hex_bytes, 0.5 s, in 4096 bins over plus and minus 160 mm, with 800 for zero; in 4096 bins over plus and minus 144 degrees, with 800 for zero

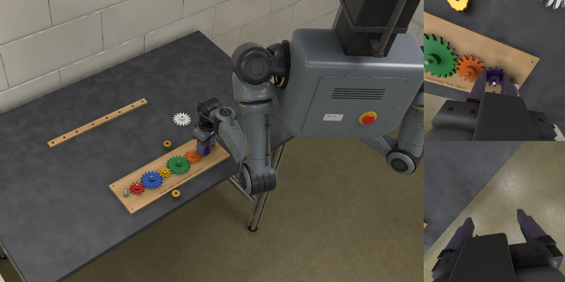R 472 1403 1264, 0 100 0, 100 0 8, 94. L 133 1470 1225, 0 100 0, 65 0 76, 34. Base. Camera 2342, 8 76 65, 99 -11 0

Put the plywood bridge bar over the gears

800800800800800800000AB96C46E58008008F9933800800800
